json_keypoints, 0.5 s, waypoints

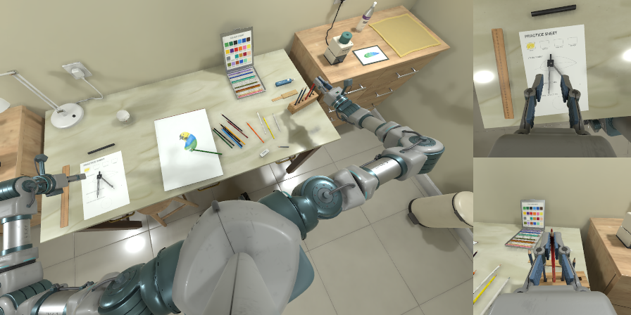R 469 -662 216, 100 9 0, 9 -100 1, 6. L 538 498 140, 40 -9 -91, -24 -97 0, 32. Base. Camera 69 -26 860, 32 -16 -93, -45 -89 0
{"right": {"points": [349.4, -673.1, 215.9, 467.6, -648.8, 215.7, 470.1, -675.2, 215.8]}, "left": {"points": [489.9, 509.4, 249.2, 531.7, 472.9, 139.6, 544.0, 523.5, 139.9]}, "base": [0.0, 0.0, 0.000]}

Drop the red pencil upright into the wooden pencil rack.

{"right": {"points": [355.0, -672.1, 212.3, 473.6, -651.0, 212.2, 475.4, -670.9, 212.3]}, "left": {"points": [490.0, 509.5, 249.2, 531.7, 472.8, 139.7, 544.1, 523.4, 139.8]}, "base": [-0.1, 0.1, 0.000]}
